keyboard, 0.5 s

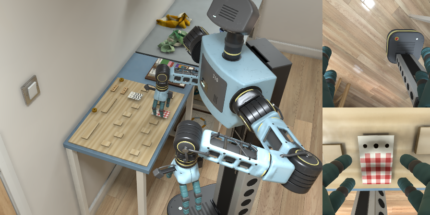R 21 1241 1362, -1 100 0, 37 0 93, 61, tips 18 -39 131, 19 38 131, -19 39 131, -19 -39 131. L 78 892 632, 0 100 0, -35 0 94, 112, tips 19 66 131, 19 -66 131, -19 -66 131, -19 66 131. Base. Camera 1288, 1 67 74, 100 -2 0

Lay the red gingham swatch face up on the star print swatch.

R> a3 f19 w1 x3 thumb 0 -1 0 index 0 2 0 middle 0 1 0 ring 0 -1 0
